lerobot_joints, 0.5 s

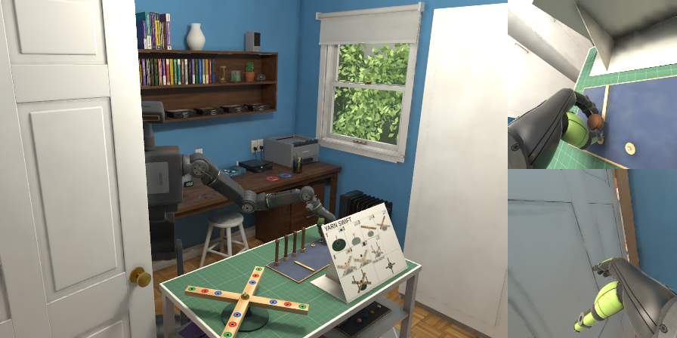R joints 68 78 -9 139 -111 87 -74, 390 -280 536, 70 51 -50, 69 -66 29, 96, tips 15 -12 123, 21 106 124, 4 106 125, -13 107 122, -28 104 102. L joints -7 47 65 66 25 -68 1, 199 813 64, -1 0 -100, -42 -91 0, 26, tips 15 -26 124, 24 -66 125, 6 -67 125, -10 -40 58, -21 -40 53. Torso joints 460. Base. Camera 1803 33 886, -93 24 -27, 25 97 1
{"right_j1.pos": 67.7, "right_j2.pos": 77.6, "right_j3.pos": -8.8, "right_j4.pos": 138.6, "right_j5.pos": -111.5, "right_j6.pos": 87.1, "right_j7.pos": -74.2, "right_grip.pos": 100, "right_thumb_x.pos": 14.9, "right_thumb_y.pos": -12.0, "right_thumb_z.pos": 123.1, "right_index_x.pos": 21.1, "right_index_y.pos": 105.6, "right_index_z.pos": 124.2, "right_middle_x.pos": 3.9, "right_middle_y.pos": 106.3, "right_middle_z.pos": 125.3, "right_ring_x.pos": -12.5, "right_ring_y.pos": 106.7, "right_ring_z.pos": 121.6, "right_little_x.pos": -28.1, "right_little_y.pos": 104.4, "right_little_z.pos": 102.2, "left_j1.pos": -7.0, "left_j2.pos": 46.5, "left_j3.pos": 64.7, "left_j4.pos": 65.7, "left_j5.pos": 24.7, "left_j6.pos": -68.5, "left_j7.pos": 1.0, "left_grip.pos": 27, "left_thumb_x.pos": 14.9, "left_thumb_y.pos": -25.9, "left_thumb_z.pos": 124.0, "left_index_x.pos": 24.2, "left_index_y.pos": -66.4, "left_index_z.pos": 125.4, "left_middle_x.pos": 6.1, "left_middle_y.pos": -67.4, "left_middle_z.pos": 125.0, "left_ring_x.pos": -9.7, "left_ring_y.pos": -40.3, "left_ring_z.pos": 58.0, "left_little_x.pos": -21.4, "left_little_y.pos": -40.1, "left_little_z.pos": 53.1, "t1.pos": 459.9, "forward.pos": 0.0, "left.pos": 0.0, "turn_left.pos": 0.0}

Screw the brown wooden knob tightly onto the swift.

{"right_j1.pos": 67.7, "right_j2.pos": 77.6, "right_j3.pos": -8.8, "right_j4.pos": 138.6, "right_j5.pos": -111.5, "right_j6.pos": 87.1, "right_j7.pos": -74.2, "right_grip.pos": 100, "right_thumb_x.pos": 14.9, "right_thumb_y.pos": -12.0, "right_thumb_z.pos": 123.1, "right_index_x.pos": 21.1, "right_index_y.pos": 105.6, "right_index_z.pos": 124.3, "right_middle_x.pos": 3.9, "right_middle_y.pos": 106.3, "right_middle_z.pos": 125.3, "right_ring_x.pos": -12.6, "right_ring_y.pos": 106.7, "right_ring_z.pos": 121.6, "right_little_x.pos": -28.2, "right_little_y.pos": 104.3, "right_little_z.pos": 102.2, "left_j1.pos": 0.2, "left_j2.pos": 41.1, "left_j3.pos": 50.8, "left_j4.pos": 81.5, "left_j5.pos": 17.3, "left_j6.pos": -77.5, "left_j7.pos": 14.4, "left_grip.pos": 12, "left_thumb_x.pos": 17.0, "left_thumb_y.pos": -48.8, "left_thumb_z.pos": 116.8, "left_index_x.pos": 22.5, "left_index_y.pos": -54.8, "left_index_z.pos": 122.2, "left_middle_x.pos": 5.4, "left_middle_y.pos": -56.6, "left_middle_z.pos": 121.4, "left_ring_x.pos": -9.8, "left_ring_y.pos": -41.2, "left_ring_z.pos": 56.7, "left_little_x.pos": -21.5, "left_little_y.pos": -41.4, "left_little_z.pos": 50.8, "t1.pos": 459.9, "forward.pos": -0.1, "left.pos": 0.2, "turn_left.pos": 0.0}
